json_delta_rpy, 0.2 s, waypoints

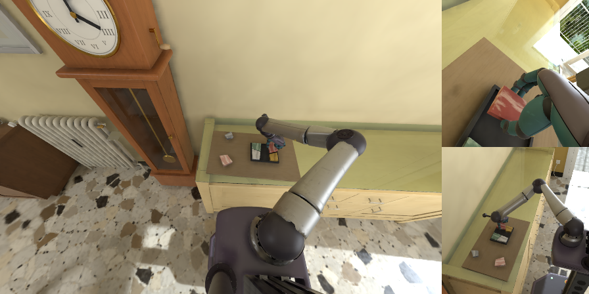R 570 -145 70, 0 0 -100, 0 -100 0, 48, tips 16 13 125, 24 77 125, 6 76 125, -10 43 56, -22 42 51. Base. Camera 16 156 821, 58 3 -82, 5 -100 0

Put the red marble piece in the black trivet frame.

{"arm": {"position": {"x": 1.2, "y": 0.8, "z": -4.7}, "rotation": {"roll": 0.0, "pitch": -0.1, "yaw": 0.3}, "grip": 0.36, "thumb": {"thumb_x": 0.3, "thumb_y": 15.9, "thumb_z": -2.0}, "index": {"index_x": -0.4, "index_y": -6.4, "index_z": -0.9}, "middle": {"middle_x": 0.5, "middle_y": -8.4, "middle_z": -1.9}, "ring": {"ring_x": -0.4, "ring_y": -0.4, "ring_z": -0.5}, "little": {"little_x": 0.7, "little_y": -0.9, "little_z": 0.8}}, "base": {"forward": 0.2, "left": 0.4, "turn_left": 0.0}}
